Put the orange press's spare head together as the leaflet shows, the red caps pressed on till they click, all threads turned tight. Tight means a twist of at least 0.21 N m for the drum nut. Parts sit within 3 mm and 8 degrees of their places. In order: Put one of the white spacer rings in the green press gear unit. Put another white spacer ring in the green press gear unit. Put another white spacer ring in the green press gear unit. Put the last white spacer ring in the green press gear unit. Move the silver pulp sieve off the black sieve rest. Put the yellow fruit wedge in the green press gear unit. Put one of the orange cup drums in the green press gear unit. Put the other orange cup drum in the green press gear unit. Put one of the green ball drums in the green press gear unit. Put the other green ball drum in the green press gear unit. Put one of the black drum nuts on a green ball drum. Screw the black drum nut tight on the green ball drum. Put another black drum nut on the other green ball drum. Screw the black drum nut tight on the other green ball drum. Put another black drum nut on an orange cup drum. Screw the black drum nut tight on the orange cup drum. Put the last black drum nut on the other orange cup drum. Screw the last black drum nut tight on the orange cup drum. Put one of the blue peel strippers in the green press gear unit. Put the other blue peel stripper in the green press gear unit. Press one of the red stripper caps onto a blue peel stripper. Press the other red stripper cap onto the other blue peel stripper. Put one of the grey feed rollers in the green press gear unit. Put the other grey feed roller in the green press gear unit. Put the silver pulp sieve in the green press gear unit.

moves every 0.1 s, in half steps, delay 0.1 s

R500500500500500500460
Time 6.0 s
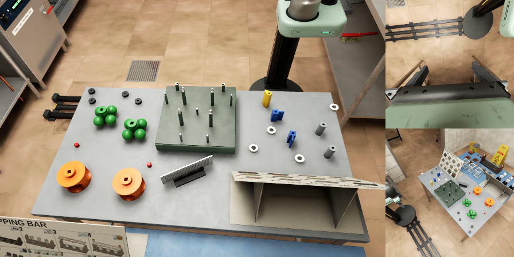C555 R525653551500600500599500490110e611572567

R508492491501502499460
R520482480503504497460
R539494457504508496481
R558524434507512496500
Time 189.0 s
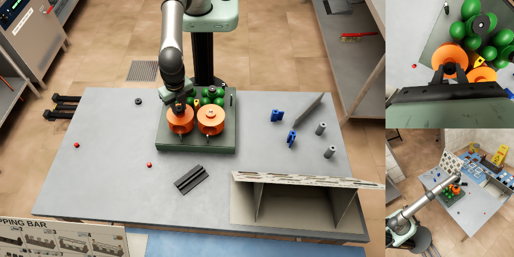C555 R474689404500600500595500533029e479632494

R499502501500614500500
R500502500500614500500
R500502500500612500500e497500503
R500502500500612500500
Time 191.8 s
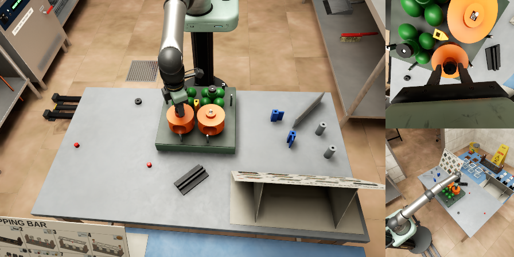C555 R474689404500600500549500413041e480631494

R497500500500382500500
R501500501500382500500
R501500501500384500500
R500500500499384501500
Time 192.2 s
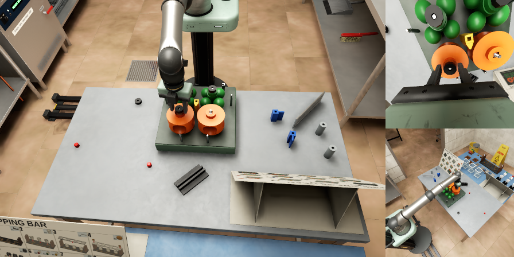C555 R474689404500600500600500495041e478632494

R500502500500384500500
R500500500500384500500
R500500500500384500500
R500498500499384501500
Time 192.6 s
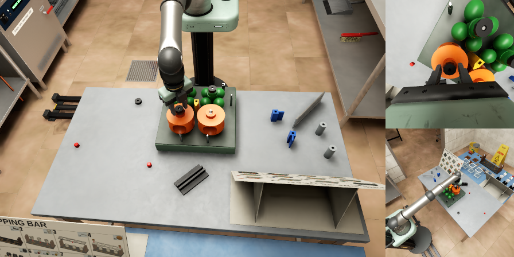C555 R474689404500600500567500574041e477632494

R500500500499384501500
R500500500500384500500
R499500499501384501500
R501500499500384500500
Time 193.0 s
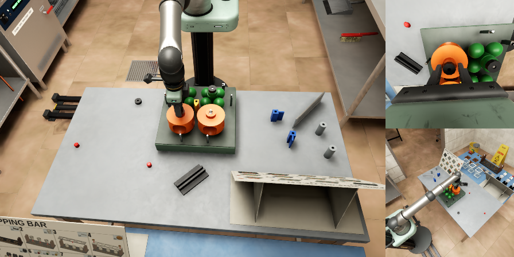C555 R474689404500600500495500600041e477632494

R501500499500384500500
R500500500499390501500
R500502500499418501500
R499498501500450500479
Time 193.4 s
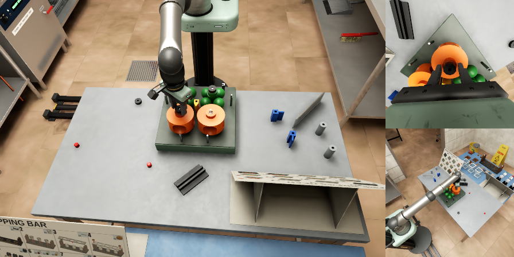C555 R474689404500600500420500560041e477633494

R500500500500476500500
hold
hold
hold
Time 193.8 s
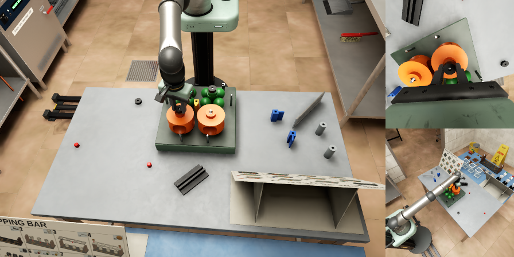C555 R474688404500600500408500540029e476633495

hold
R500502500500550500500
R500502500500600500500e499506499
R500502500500616500500
R500502500499616499500
